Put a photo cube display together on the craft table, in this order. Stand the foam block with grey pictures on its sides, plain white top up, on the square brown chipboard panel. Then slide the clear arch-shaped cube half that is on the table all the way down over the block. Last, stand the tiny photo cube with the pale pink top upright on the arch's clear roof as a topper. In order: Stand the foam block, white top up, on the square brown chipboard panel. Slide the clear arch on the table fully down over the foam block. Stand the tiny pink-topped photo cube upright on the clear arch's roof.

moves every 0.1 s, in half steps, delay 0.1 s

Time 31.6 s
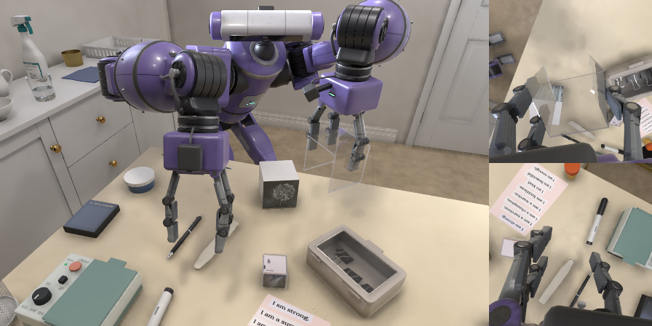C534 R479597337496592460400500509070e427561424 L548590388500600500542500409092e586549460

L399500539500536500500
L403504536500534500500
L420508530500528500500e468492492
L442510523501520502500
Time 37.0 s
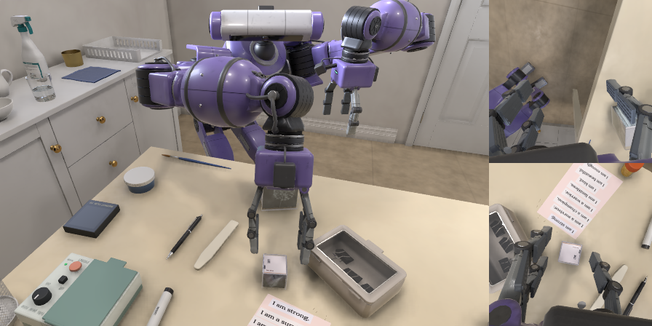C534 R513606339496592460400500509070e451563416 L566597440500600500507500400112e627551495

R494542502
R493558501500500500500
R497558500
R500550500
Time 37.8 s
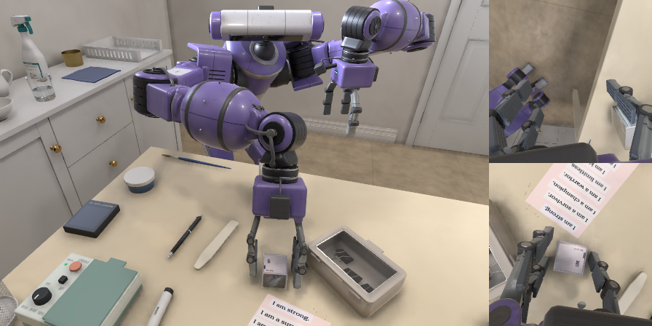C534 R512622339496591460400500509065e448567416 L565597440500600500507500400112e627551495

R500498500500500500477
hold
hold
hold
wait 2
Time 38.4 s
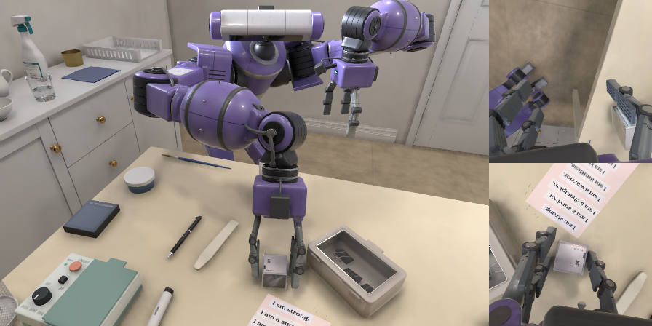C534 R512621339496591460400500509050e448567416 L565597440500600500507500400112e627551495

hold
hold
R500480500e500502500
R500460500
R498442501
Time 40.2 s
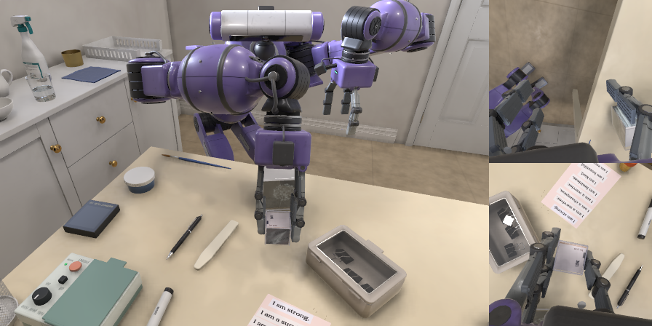C534 R513600349497591459400500506044e445560418 L565597440500600500507500400112e627551495

R512472605502492499500
R512482608503492500500
R513490610503492500500
R516498610503492500500
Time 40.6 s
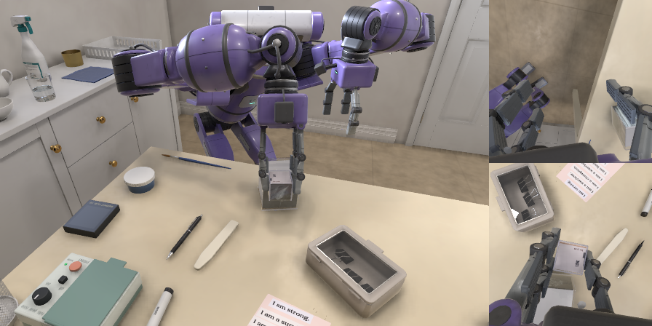C534 R516594372500591458400500500044e437557421 L565597440500600500507500400112e627551495

R512502605503492500500e491496505
R510502587503494500500e498498501
R508504565503496500500e503498500
R504502535
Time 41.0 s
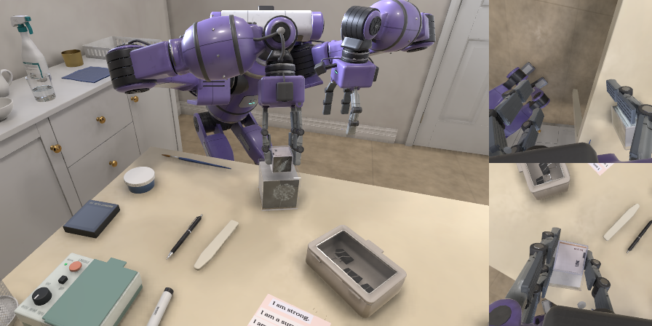C534 R518594394503591458400500494044e434556423 L565597440500600500507500400112e627551495

R501502512
hold
hold
R498510504500502500500
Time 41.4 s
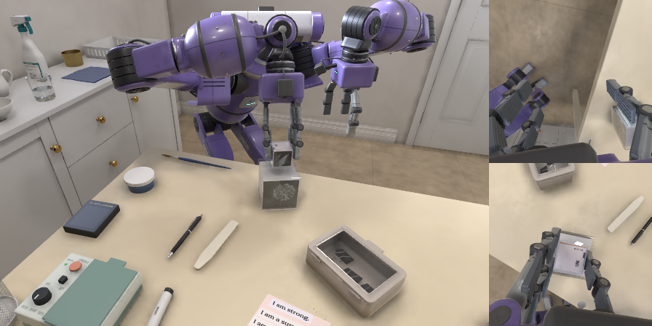C534 R519594398503591459400500493044e435555423 L565597440500600500507500400112e627551495

R495520507500504500500
R495522507500504500500
R497518502
R500510500
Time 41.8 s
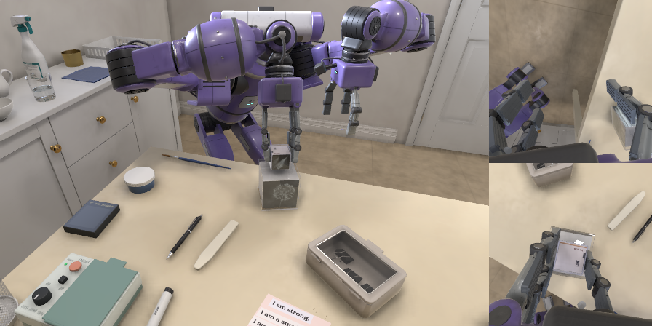C534 R518597399502591459400500495044e434556423 L565597440500600500507500400112e627551495

hold
hold
R500502500500500500521
hold
hold
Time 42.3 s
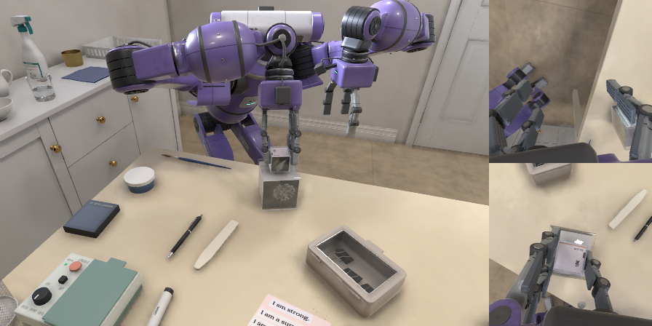C534 R518598399502591459400500496044e434556423 L565597440500600500507500400112e627551495

hold
hold
hold
hold
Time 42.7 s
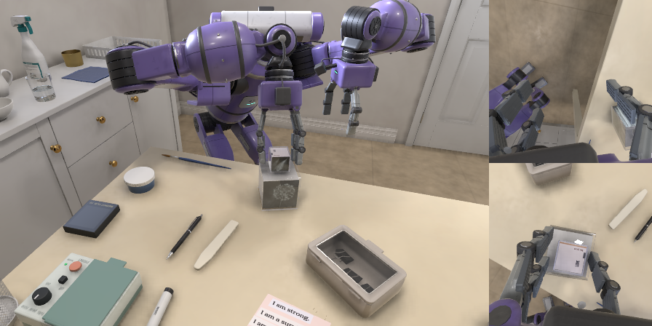C534 R518599399502591459400500496066e434556423 L565597440500600500507500400112e627551495

hold
R500476500
R496450501
R482432509
R462428517e479490512
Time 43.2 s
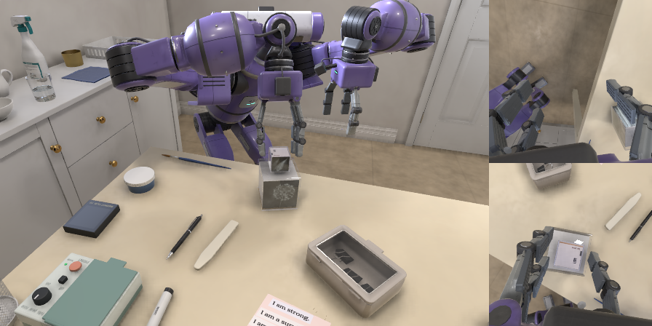C534 R517592400502591459400500496066e434555423 L566597440500600500507500400112e627551495

R436446525e457504516 L500500500
R416472533e430510527
R407486538e422516534
R412488537
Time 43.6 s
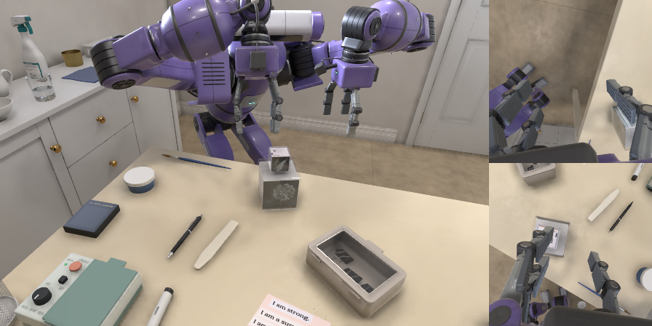C534 R503581406503591459400501495066e424554427 L566597440500600500507500400112e627551495

R428492531
R447496524
R472500512
hold
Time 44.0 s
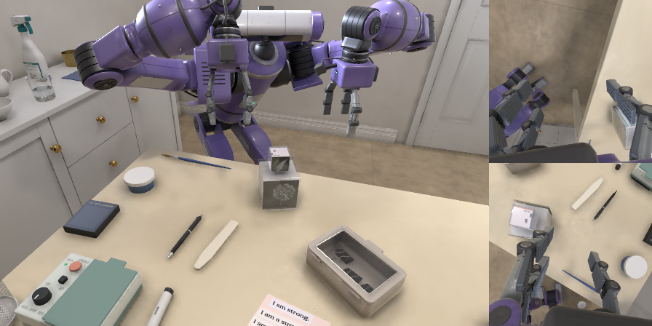C534 R489580412502591459400501495066e411557435 L565597440500600500507500400112e627551495

hold
hold
R500500500
hold
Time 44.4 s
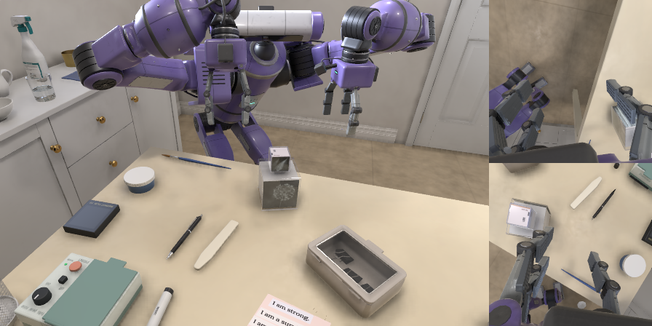C534 R488580412502591459400500496066e410557435 L565597440500600500507500400112e627551495

hold
hold
hold
hold
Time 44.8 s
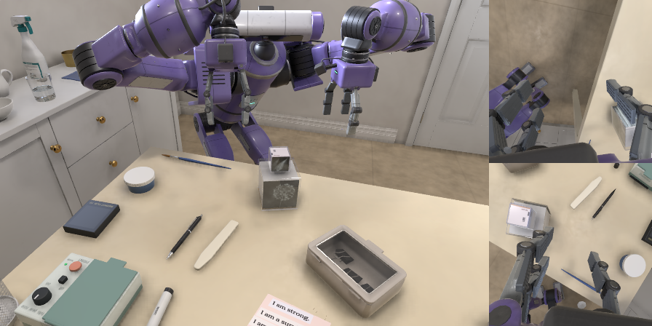C534 R488580412502591459400500496066e410557435 L566597440500600500507500400112e627551495

hold
hold
hold
hold
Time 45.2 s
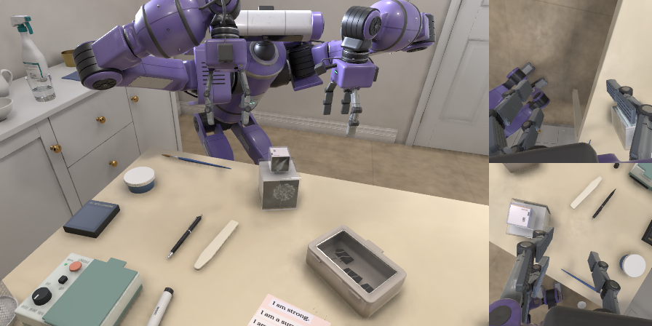C534 R488580412502591459400500496066e410557435 L566597440500600500507500400112e627551495

done
